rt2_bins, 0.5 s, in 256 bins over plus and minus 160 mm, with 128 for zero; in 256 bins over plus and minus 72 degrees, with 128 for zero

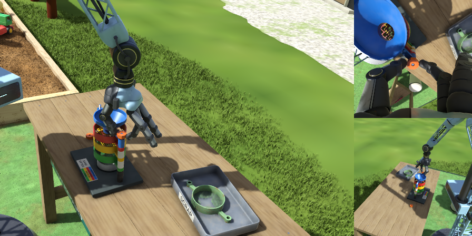R 484 362 988, 1 0 -100, 95 31 1, 29, tips 0 -27 175, 30 115 166, 0 25 178, -30 118 162. Base. Camera 1096 -392 1652, -41 75 -52, 83 54 12

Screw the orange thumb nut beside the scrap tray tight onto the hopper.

0 128 128 128 127 128 228 201 128 129 128 128 135 121 128 127 128 128 134 123 128 128 128
